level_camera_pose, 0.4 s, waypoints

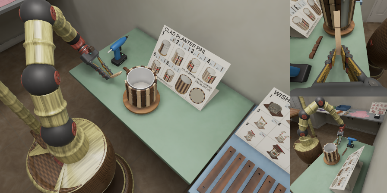R -214 936 775, 66 63 -42, -54 1 -84, 18. Base. Camera 1001, 0 83 55, 100 0 0
R446734444566563458446501416018 B500500500

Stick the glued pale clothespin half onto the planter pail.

R459732425596515475475501403016
